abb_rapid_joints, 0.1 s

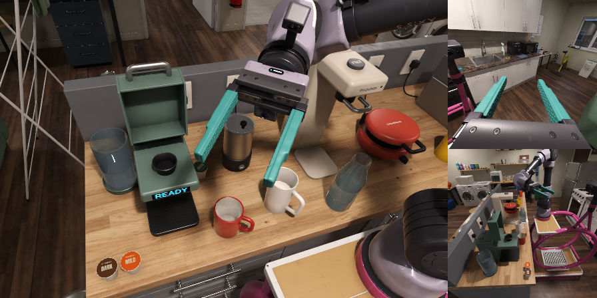R joints -50 -6 -6 124 44 105 29, 302 307 1428, -72 66 -21, 68 74 0, 68. Camera 116 397 1661, 64 -26 -72, -32 -95 5
MoveAbsJ [-49.8,-6.2,-6.0,124.4,43.7,105.5,28.6], vmax, fine, tool0;
g_MoveTo 68.0;

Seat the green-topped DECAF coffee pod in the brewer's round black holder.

MoveAbsJ [-46.7,-6.7,-6.8,127.4,45.1,97.9,33.7], vmax, fine, tool0;
